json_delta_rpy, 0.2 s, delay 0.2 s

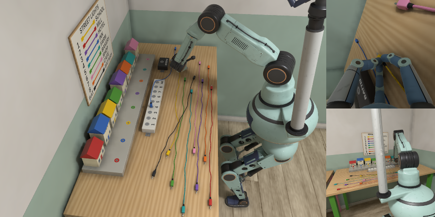R 435 -385 776, 0 -82 -57, 1 57 -82, 1, tips 0 -4 142, 11 3 145, -10 2 145. Base. Camera 329 1078 1790, 11 -71 -69, -99 -13 -2

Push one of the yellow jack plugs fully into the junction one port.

{"arm": {"position": {"x": 0.1, "y": 0.0, "z": 9.5}, "grip": 0.21}}
